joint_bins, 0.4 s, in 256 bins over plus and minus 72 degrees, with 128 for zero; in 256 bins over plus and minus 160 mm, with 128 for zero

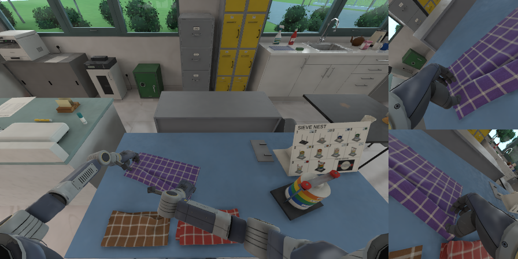R joints -14 23 -60 75 -17 -90 94, 395 57 837, 0 0 -100, 93 -38 0, 35, tips 15 23 124, 21 72 125, 4 74 125, -12 74 122, -28 76 109. L joints 62 54 -92 57 80 -36 -34, 563 353 837, 0 -1 -100, -93 37 0, 38, tips 15 -21 124, 21 -73 125, 4 -76 125, -13 -73 122, -28 -76 109. Torso joints 696. Base. Head 0 44. Camera 116 2 1561, 72 0 -70, 0 -100 0

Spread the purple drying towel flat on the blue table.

129 128 127 127 128 131 126 90 128 125 129 128 129 128 128 127 128 128 127 128 128 128 128 129 126 127 128 126 131 130 76 128 122 127 128 131 128 128 130 128 128 129 128 128 129 128 128 128 128 128 128 128
